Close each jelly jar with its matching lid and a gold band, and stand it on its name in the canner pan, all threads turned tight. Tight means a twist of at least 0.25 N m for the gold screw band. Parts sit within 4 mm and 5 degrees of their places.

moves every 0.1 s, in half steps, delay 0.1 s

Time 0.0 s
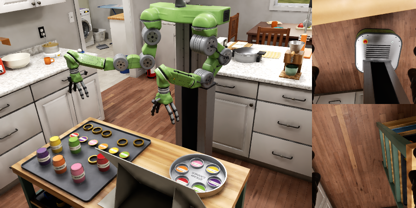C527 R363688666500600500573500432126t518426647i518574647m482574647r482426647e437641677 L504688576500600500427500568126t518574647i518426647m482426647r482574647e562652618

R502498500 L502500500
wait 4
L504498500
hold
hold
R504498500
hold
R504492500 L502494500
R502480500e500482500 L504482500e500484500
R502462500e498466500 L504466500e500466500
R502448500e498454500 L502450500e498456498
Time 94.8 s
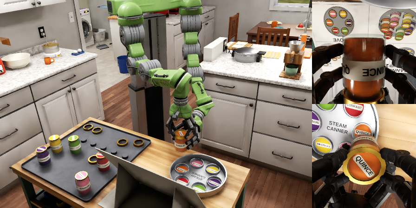C527 R520667502500600501416500554040t519473646i518528645m482528645r482472645e488619571 L521680503447535423583500444050t519533646i518467646m482467646r482533646e551650629

R502496504498620502500i504458480m504458480r504540482
R502496504498620500500i504458480m504458479r504540481
R502496504500620500500i504458480m504458479r504540482
R502498502500620500500i504458480m504458479r504540482
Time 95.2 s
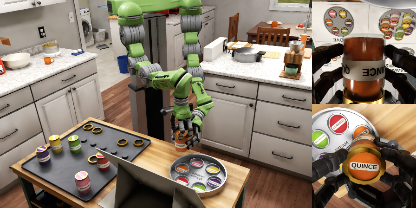C527 R520667502500600500475500597040t519473646i518528645m482528645r482472645e489622570 L521680503447535422583500444050t519533646i518467646m482467646r482533646e551650629

R502496502498620500500i504458480m504458479r504540482
R502496502498618500500i504458480m504458479r504540482
R502496502498618500500i504458480m504458479r504540481e502508494
R502496502500620500500i504458480m504458479r504540481e502498496
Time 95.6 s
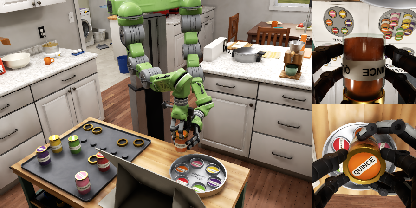C527 R521667502500600500564500577040t519473646i518528645m482528645r482472645e489627569 L521680503447535422583500444050t519533646i518467646m482467646r482533646e551650629

R502496502500620500500i504458480m504458479r504540481e502498496
R502498502498620500500i504459480m504458479r504540481e502502496
R502496502498616500500i504459480m504458479r504540481e502502496
R500496502498608500500i504459480m504458479r504540481
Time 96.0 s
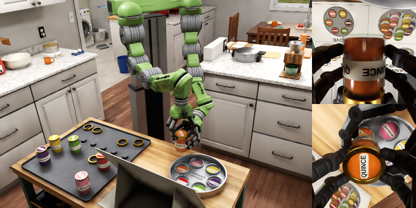C527 R521667502500600500600500504040t519472646i518528645m482528645r482472645e489627569 L521680503447535422583500444050t519533646i518467646m482467646r482533646e551650629

R500496502500596500500i504459480m504458479r504540481e502500496
R500496502500578500500i504459480m504458479r504540481
R502496502498562500500i504459480m504458479r504540481 L500496506
R502498502498546500500i504459480m504458479r504540481
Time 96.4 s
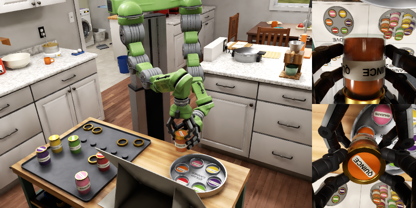C527 R520667502500600501588501452040t519472646i518528645m482528645r482472645e489627568 L521680503447535423583500444050t519533646i518467646m482467646r482533646e551649629

R502494502498532500500i504459480m504458479r504541481
Ri504459480m504458479r504540481
R500496502498508498500i504459480m504458479r504540481
Ri504459480m504458479r504540481 Li500540484m500540484
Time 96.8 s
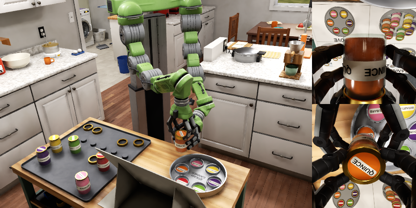C527 R521667502499600501578501438040t518472646i518528645m482528645r482472645e490628568 L521680503446535423582500442050t519533646i518468645m482468645r482534646e551649628

Ri504459480m504458479r504540481
Ri504459480m504458479r504540481 L500498504500500500500
Ri504459480m504458479r504540481
Ri504459480m504458479r504540482
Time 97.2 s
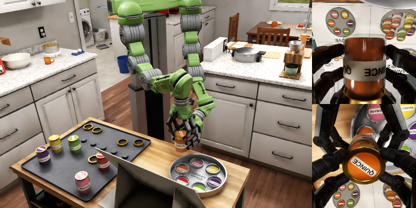C527 R521667502500600501578501437040t518472646i518528645m482528645r482472645e489629568 L521680503445535425581500441050t519533646i518468645m482468645r482534646e551649627

Ri504459480m504458479r504540482
R500494502498502500500i504459480m504458479r504540481
Ri504459480m504458479r504540481 Lt500474492i500535488m500535488r500463486
R500494502498500500500i504459480m504458479r504540481 L500496506498494500500t500489498i500516497m500516497r500483496
R500494502498496500500i504459480m504458479r504540481 Lt500501500i500500501m500500501r500500501
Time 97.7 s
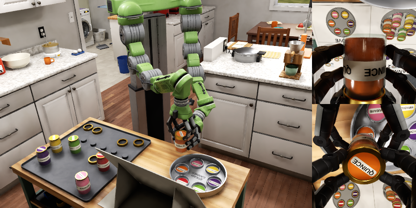C527 R520667502500600501578501438040t518472646i518528645m482528645r482472645e489628568 L521680503445535424581500441050t518534646i518468645m482468646r482534646e551649628

R500494502498494500500i504459480m504458479r504540481 L500496506498494502500i500499500m500499500r500501500
Ri504459480m504458479r504540481e500490500 Lt500501500i500498500m500498500r500501500e498504504
R502494504500498500500i504459480m504458479r504540481 L502496504t500501499i500498499m500498499r500500499
Ri504459480m504458479r504540481 L502494506t500503500i500495500m500495500r500503499
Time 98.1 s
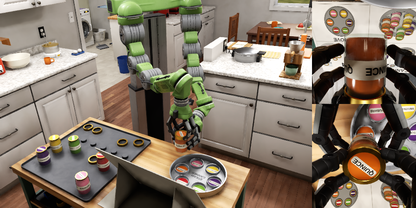C527 R520667501500600501580501440040t518472646i518528645m482528645r482472645e489627568 L521680503447534423582500443056t519537646i518466645m482466646r482538647e551650629

R502506500i504459480m504458479r504540481 L517498529t500506500i500493501m500493500r500505499
R502520498498498500500i504459480m504458479r504540481 L535500556m500494501r500505500
R502540498498496500500i504459480m504458479r504540481 L554500583t500502501i500496501
R502554502498494498500i504459480m504458479r504540481 L564498595r500501500
